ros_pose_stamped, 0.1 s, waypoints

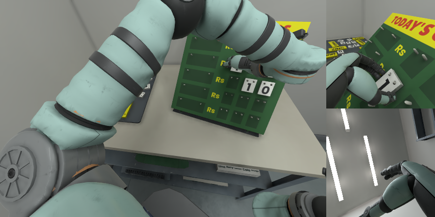R 289 -114 315, 15 44 89, 5 -90 44, 81, tips 13 -10 103, 18 89 104, 3 90 105. L 630 125 206, 76 18 -63, 23 -97 0, 39, tips 13 -12 105, 18 -64 105, 4 -64 105. Base. Head 39 42. Camera 141 52 483, 46 47 -75, 62 -78 -10
right_pose: {position: {x: 0.2890, y: -0.1137, z: 0.3152}, orientation: {x: -0.077, y: -0.226, z: -0.971, w: 0.008}}
right_gripper: {position: 0.0806}
right_thumb: {thumb_x: 0.0126, thumb_y: -0.0104, thumb_z: 0.1033}
right_index: {index_x: 0.0178, index_y: 0.0891, index_z: 0.1043}
right_middle: {middle_x: 0.0034, middle_y: 0.0897, middle_z: 0.1053}
left_pose: {position: {x: 0.6299, y: 0.1247, z: 0.2058}, orientation: {x: -0.897, y: -0.103, z: -0.426, w: 0.050}}
left_gripper: {position: 0.0389}
left_thumb: {thumb_x: 0.0128, thumb_y: -0.0123, thumb_z: 0.1046}
left_index: {index_x: 0.0177, index_y: -0.0636, index_z: 0.1054}
left_middle: {middle_x: 0.0036, middle_y: -0.0639, middle_z: 0.1052}
base: {forward: 0.0000, left: 0.0000, turn_left: 0.000}
head: {pan: 0.680, tilt: 0.733}

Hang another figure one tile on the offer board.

right_pose: {position: {x: 0.2889, y: -0.1134, z: 0.3153}, orientation: {x: -0.080, y: -0.228, z: -0.970, w: 0.006}}
right_thumb: {thumb_x: 0.0126, thumb_y: -0.0103, thumb_z: 0.1033}
right_index: {index_x: 0.0178, index_y: 0.0890, index_z: 0.1043}
right_middle: {middle_x: 0.0034, middle_y: 0.0896, middle_z: 0.1053}
left_pose: {position: {x: 0.6208, y: 0.1224, z: 0.2135}, orientation: {x: -0.897, y: -0.103, z: -0.426, w: 0.050}}
left_gripper: {position: 0.0435}
left_thumb: {thumb_x: 0.0128, thumb_y: -0.0106, thumb_z: 0.1046}
left_index: {index_x: 0.0177, index_y: -0.0655, index_z: 0.1054}
left_middle: {middle_x: 0.0036, middle_y: -0.0658, middle_z: 0.1052}
base: {forward: 0.0001, left: 0.0000, turn_left: -0.001}
head: {pan: 0.671, tilt: 0.733}
